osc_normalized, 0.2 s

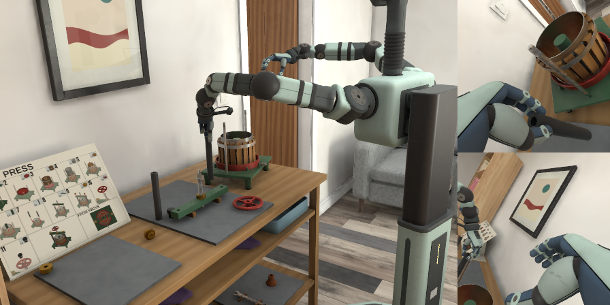R 578 76 433, -10 66 -74, 43 70 57, 60, tips 12 3 105, 17 75 105, 4 75 106, -10 76 102. L 520 464 221, -1 1 -100, -88 48 1, 14, tips 13 -24 104, 20 -49 105, 4 -52 105, -8 -34 49. Base. Camera -749 1317 643, 77 -57 -30, -61 -79 -5

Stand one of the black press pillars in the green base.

[0.154, -0.127, -0.156, 0.000, 0.000, 0.000, -0.48, 0.000, 0.000, 0.000, 0.000, 0.000, 0.000, 0.000, 0.000, 0.000, 0.000, 0.000, 0.000, 0.010, -0.005, 0.281, 0.000, 0.000, 0.000, 1.00, 0.000, 0.000, 0.000, 0.000, 0.000, 0.000, 0.000, 0.000, 0.000, 0.000, -0.006, -0.010, 0.000, 0.000, 0.000]
